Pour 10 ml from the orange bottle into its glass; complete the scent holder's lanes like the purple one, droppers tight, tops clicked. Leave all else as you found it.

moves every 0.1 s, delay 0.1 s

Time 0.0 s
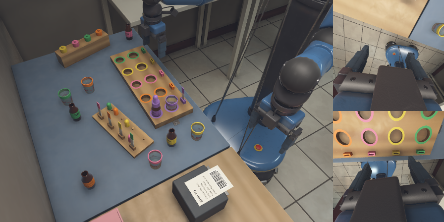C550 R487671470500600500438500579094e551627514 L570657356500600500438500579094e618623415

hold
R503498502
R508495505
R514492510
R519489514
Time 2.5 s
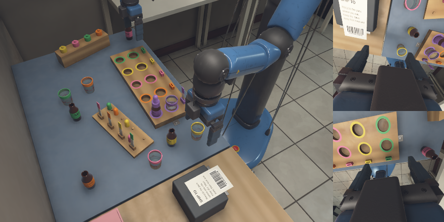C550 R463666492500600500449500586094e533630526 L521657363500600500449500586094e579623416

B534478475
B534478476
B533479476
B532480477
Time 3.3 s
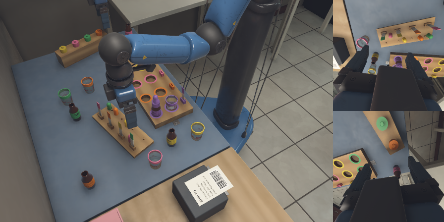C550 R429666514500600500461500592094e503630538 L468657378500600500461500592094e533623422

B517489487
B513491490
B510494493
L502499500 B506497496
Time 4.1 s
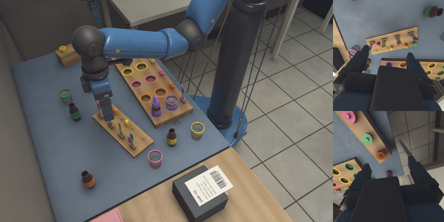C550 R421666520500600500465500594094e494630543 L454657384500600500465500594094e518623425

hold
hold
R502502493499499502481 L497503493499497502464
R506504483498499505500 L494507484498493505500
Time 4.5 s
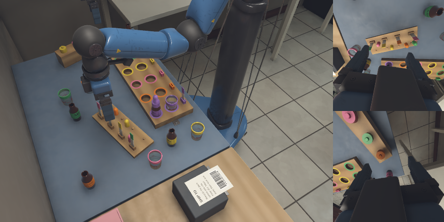C550 R421666520500600500465500594094e494630543 L454657384500600500465500594094e518623425

R511506471497498508500 L492511475497489508500
R515509461496497511500 L491513469496486509500
R517511455495497512500 L490513466494485509500
R516512453494497513500 L489514466493485509500
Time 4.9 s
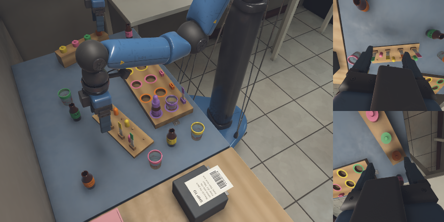C550 R426669506486599495462500592075e502632543 L450662372489599494449500586069e519622423

R516514453494497513500 L488514467493485509500
R516516453494497513500 L489514467493485509500
R516517453493497513500 L490513466492486509500
R517517453493496513500 L490513465491485508500
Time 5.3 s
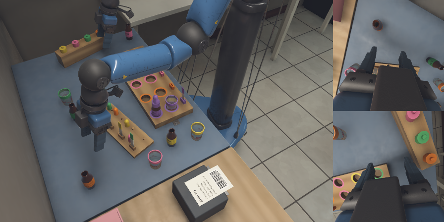C550 R433676485468594486458499591075e511633545 L446668357479596480431500572058e519621420

R517517453493496513500 L490513465491485507500
R516516453493497512500 L491513467491486507500
R516515455493497511500 L493510473492489506500
R514513460494497511500 L495507481495492503500
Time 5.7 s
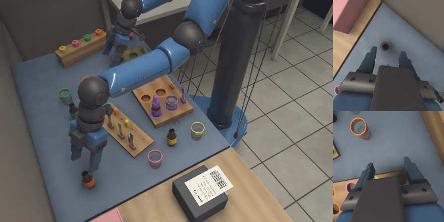C550 R441683465452584475453500588075e514634546 L442674342476590463417500555058e517619416

R511510470495497508500 L497503490497495502500
R507506481497498505500
R503503491
R501500497499500501500
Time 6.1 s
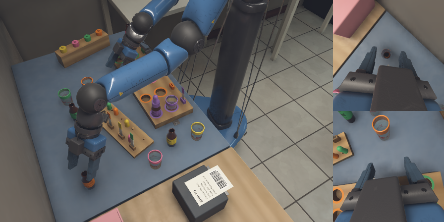C550 R445687453444577469450499587075e513633543 L440676339476588459414500550058e515617415

hold
R500500501
L500501500
R500500500 L500506500
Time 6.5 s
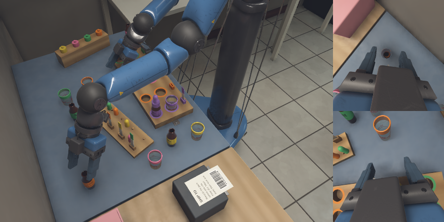C550 R445687453444576468451500587075e513633543 L440676339476588459414500550058e515618415

L501512499
L501519499
L500524499
L500523500
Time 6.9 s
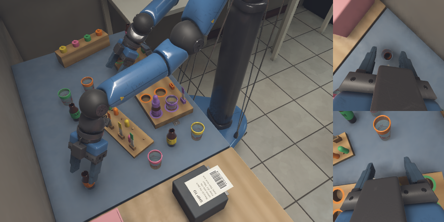C550 R445687453444576468451500587075e513633543 L441682338476588459414500550058e515617414

L500519500
L500514501
L501510501
L500505501
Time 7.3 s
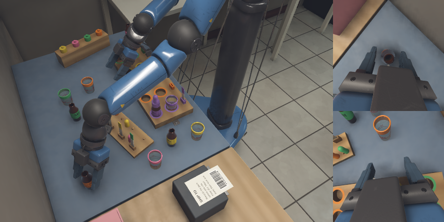C550 R445687453444576468451500587075e513633543 L441690338476588459414500550058e513615413

L500501500
hold
L500499500500501499467
hold
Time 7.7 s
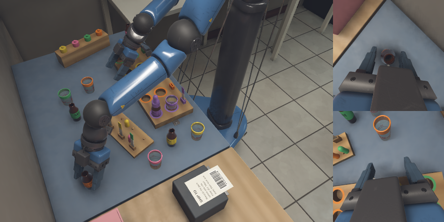C550 R445687453444576468451500587075e513633543 L441691338476588459414500551058e513615413

L500500500500500500500
hold
hold
hold
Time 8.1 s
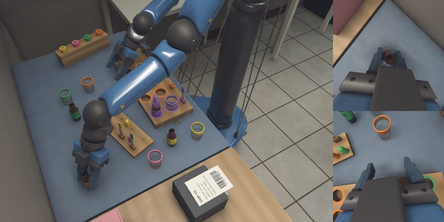C550 R445687453444576468451500587075e513633543 L441691338476588459414500551032e512615412

hold
L500499500500500500493
L500499500500500500504
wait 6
L500492502
L500483505501498500500
L498476513503495499500
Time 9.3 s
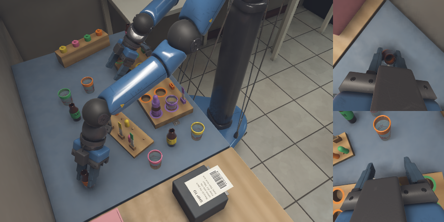C550 R445687453444576468451500587075e513633543 L440689339476588459414500551032e513615413

L496475524504492497500
L494480534506488496500
L493486542508485496500
L492489545509484497500
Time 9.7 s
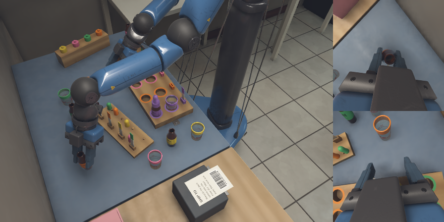C550 R445687453444576468451500587075e513633543 L438679351485592463407500537032e512617418

L491490546510484497500
L491490546510484498500
L491489546510484498500
L491489546510484499500
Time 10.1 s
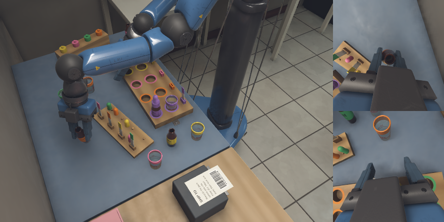C550 R445687453444576468451500587075e513633543 L435675371496597474401500514032e508616423

L490489546510484500500
L490490546510485500500
L490490546510485500500
L490491546510484501500
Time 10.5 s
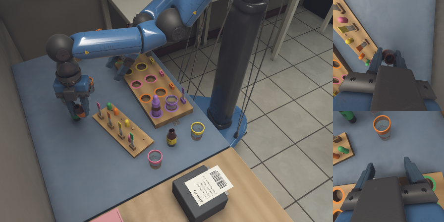C550 R445687453444576468451500587075e513633543 L430670391501599488400500490032e504615427

L490493546510484502500
L489498546510485503500
L489503546510485503500
L489506545509484504500
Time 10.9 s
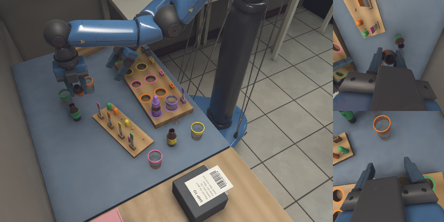C550 R445687453444576468451500587075e513633543 L425669411499600503406500467032e502615432

L488508545509484504500
L488508545509484505500
L488508544508485505500
L489511542507486505500
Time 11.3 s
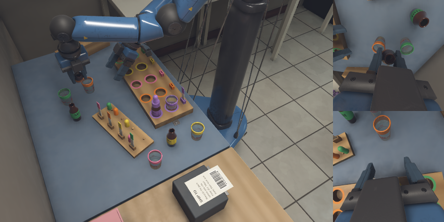C550 R445687453444576468451500587075e513633543 L420672431490598515417500445032e504617438

L490514538507486506500
L492513528505490505500
L495511517503494503500
L498506507
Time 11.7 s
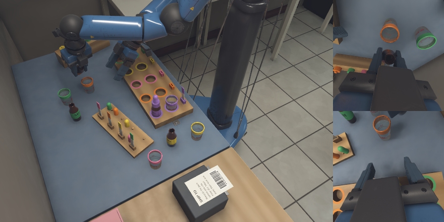C550 R445687453444576468451500587075e513633543 L416678446480596521427500431032e507620443

L500502502
hold
L500499500500500500500
L500499500501500501500
L499500500504500504500
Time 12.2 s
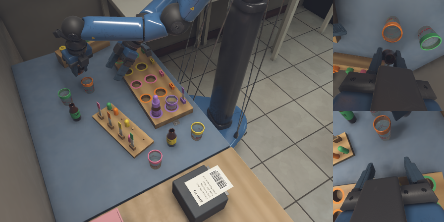C550 R445687453444576468451500587075e513633543 L415679447479595521429500430032e507620444

L499502501507500507500
L499503502509500509500
L498503502511500510500
L498503502511500511500
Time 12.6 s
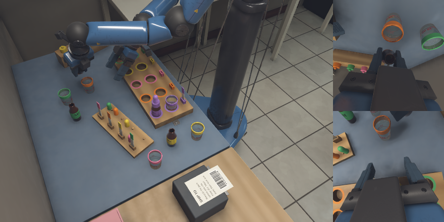C550 R445687453444576468450500587075e513633543 L415680448471591530429500430032e511622442

L498503501511500511500
L499503502511500511500
L499501502511500511500
L500501501511500510500
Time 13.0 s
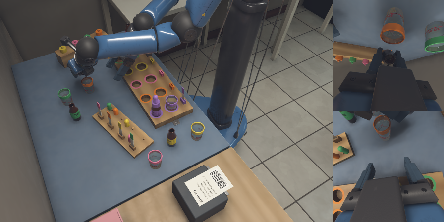C550 R445687453444576468450500587075e513633543 L414681448457578544428500430032e517625440

L500499501511500510500
L500499501511500511500
L500498500510500511500
L500496499509500509500
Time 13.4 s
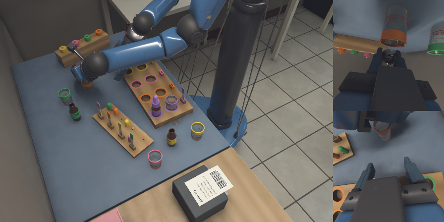C550 R445687453444576468450500587075e513633543 L414681449445562556428500430032e520626439

L500496500508500508500
L500497500505499505500
hold
hold
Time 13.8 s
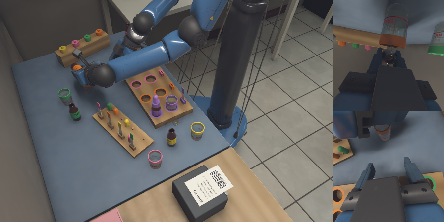C550 R445687453444576468451500587075e513633543 L413680449438548562429500430032e522627437

hold
hold
L500500500
hold
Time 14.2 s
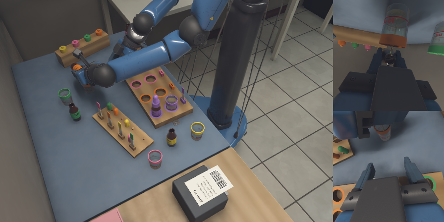C550 R445687453444576468451500587075e513633543 L414680449438548562429500429032e522627437

hold
hold
hold
hold
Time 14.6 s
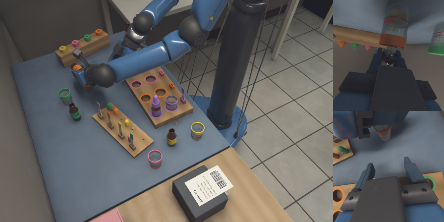C550 R445687453444576468451500587075e513633543 L413680449438548562429500430032e522627437

hold
hold
hold
hold
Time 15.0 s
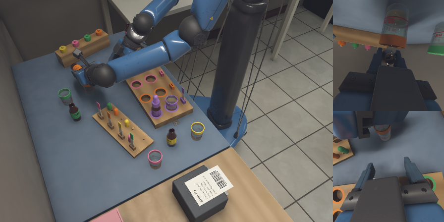C550 R445687453444576468451500587075e513633543 L413680449438548562429500430032e522627437

hold
hold
hold
hold
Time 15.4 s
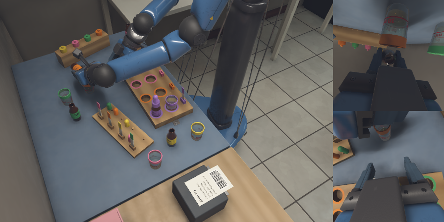C550 R445687453444576468451500587075e513633543 L413680449438548562429500430032e522627437

hold
hold
hold
hold
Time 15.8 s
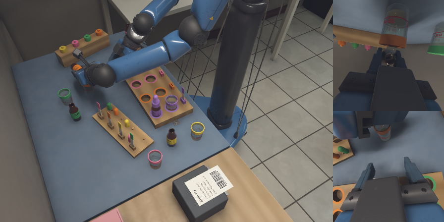C550 R445687453444576468451500587075e513633543 L413680449438548562429500430032e522627437

hold
hold
hold
hold
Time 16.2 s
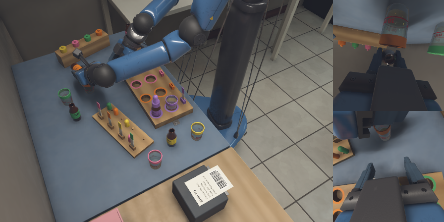C550 R445687453444576468451500587075e513633543 L413680449438548562429500430032e522627437

L500499500501501501500
L500498500503501503500
L500499500502500502500
hold
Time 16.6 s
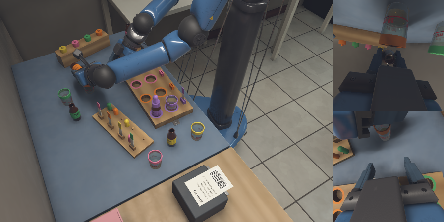C550 R445687453444576468451500587075e513633543 L413680449438546563428500430032e521626437

hold
L501499500
hold
hold
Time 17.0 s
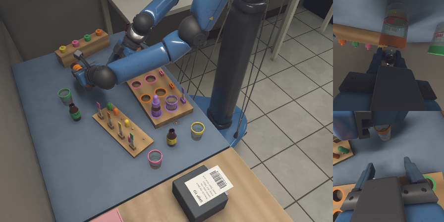C550 R445687453444576468451500587075e513633543 L413680449437545563429500430032e521627437

hold
hold
hold
hold
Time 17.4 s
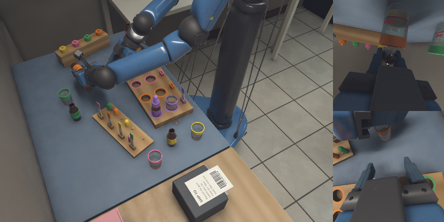C550 R445687453444576468451500587075e513633543 L414680449437546563429500430032e521627437

hold
hold
hold
hold
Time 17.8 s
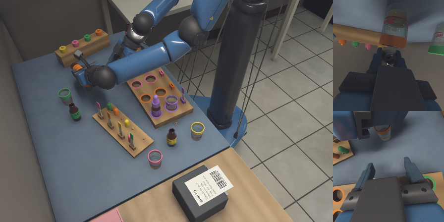C550 R445687453444576468451500587075e513633543 L414680449437546563429500430032e521627437

hold
L500500500499500499500
L500502501496500496500
L500503501491500492500
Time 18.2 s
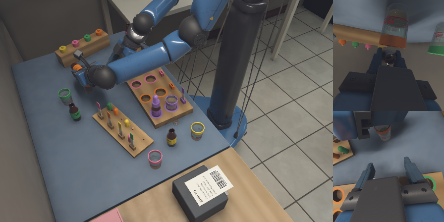C550 R445687453444576468451500587075e513633543 L414680449438546563429500430032e521627437

L500503500488500489500
L500502500487500487500
L501501500487500487500
L501499499487500487500
